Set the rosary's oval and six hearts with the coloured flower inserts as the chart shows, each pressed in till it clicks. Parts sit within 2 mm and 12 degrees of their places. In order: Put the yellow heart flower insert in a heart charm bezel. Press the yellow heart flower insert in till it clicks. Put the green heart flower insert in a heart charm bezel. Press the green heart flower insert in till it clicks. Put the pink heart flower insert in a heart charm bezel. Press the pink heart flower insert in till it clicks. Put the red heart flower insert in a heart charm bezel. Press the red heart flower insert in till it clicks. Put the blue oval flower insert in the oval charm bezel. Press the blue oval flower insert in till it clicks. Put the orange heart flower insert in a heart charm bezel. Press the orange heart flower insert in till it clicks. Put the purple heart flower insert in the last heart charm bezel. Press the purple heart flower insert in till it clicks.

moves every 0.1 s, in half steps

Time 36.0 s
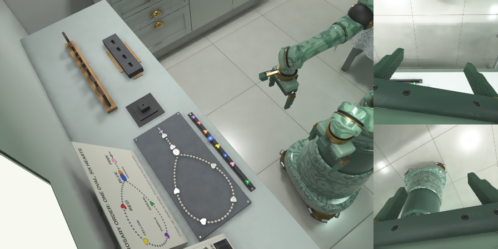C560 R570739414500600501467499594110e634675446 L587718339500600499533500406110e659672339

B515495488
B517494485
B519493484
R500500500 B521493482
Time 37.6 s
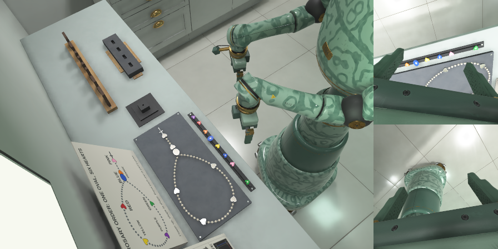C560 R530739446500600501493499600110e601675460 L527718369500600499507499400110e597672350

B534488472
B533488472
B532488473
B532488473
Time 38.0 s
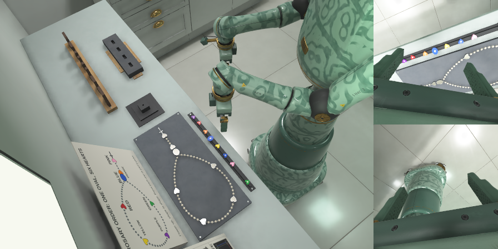C560 R519739458500600501501499600110e591675466 L510718382500600500498500400110e577672357

B531489474
B530489475
B529489475
B527490477
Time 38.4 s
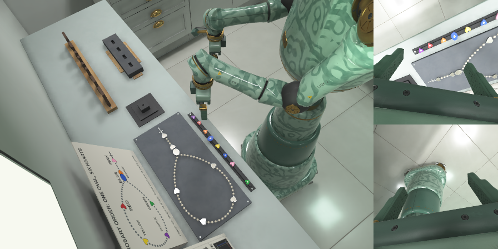C560 R510739470500600501509499600110e583675473 L495718395500600499491499400110e561672365

B527491478
B525491479
B523491480
B521493483
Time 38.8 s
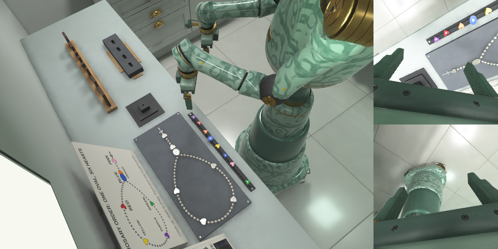C560 R504739481500600501516499599110e576675479 L483718407500600500484500401110e547672373

B519494484
B517494486
B515494488
B513495489
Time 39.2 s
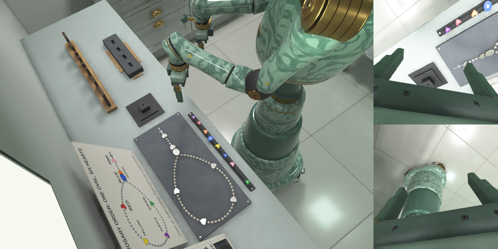C560 R499739488500600501520499598110e571675483 L476718415500600500480500402110e538672379

B510496491
B508497493
B506498495
B504499497
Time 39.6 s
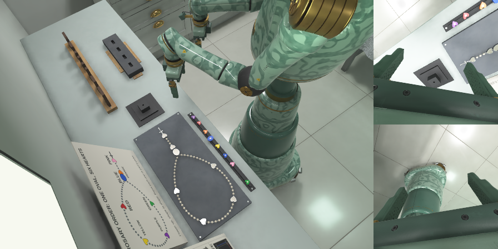C560 R498739492500600501522499598110e569675485 L473718420500600499478499402110e534672382

hold
hold
hold
L508504490500512500460
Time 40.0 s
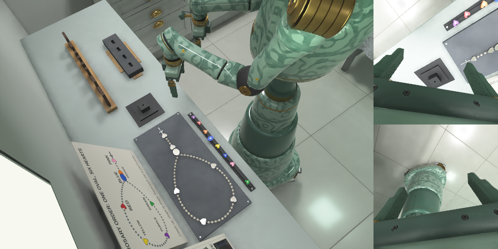C560 R497739492500600501522499597110e569675485 L472718420500600500478499403110e533672382

L516514477502528500460
L530528456502552500460
L541538439500574500460
L548542430500584500467
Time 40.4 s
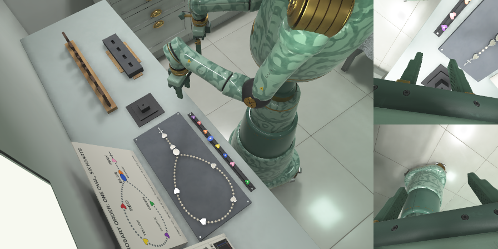C560 R497739492500600501522499597110e569675485 L478723411500600500444500417032e537674369

L549544427500586500500
L548544430502586500500
L548542430502586498500
L548542430500586498500
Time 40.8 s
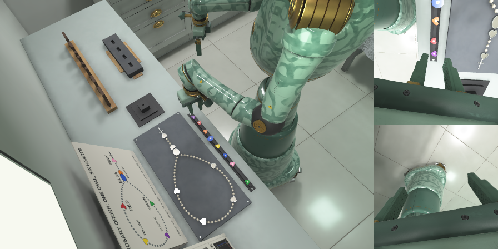C560 R497739492500600501522499597110e569675485 L489733396500600500405500469028e541672346

L548542430500586500500
L548542430502586500500
L548544430502586500500
L548544430500586500500
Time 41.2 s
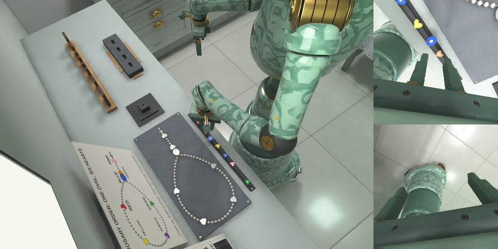C560 R497739492500600501522499597110e569675485 L499742381500600500405500532028e543665328

L546540432500582500500
L535528449500562500500
L522518467500538500500
L510508486500518500500
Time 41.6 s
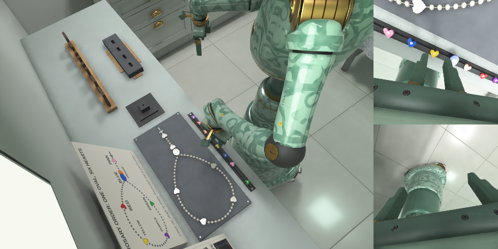C560 R497739492500600501522499597110e569675485 L506749369500600499431500572028e543659319

hold
hold
hold
hold
L500516502
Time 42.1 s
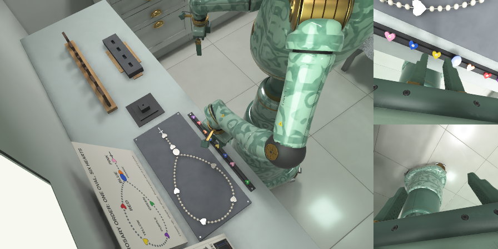C560 R497739492500600501522499597110e569675485 L507749369500600500432500574028e543658319

L501532504
L501532504
L500522500
L502514500
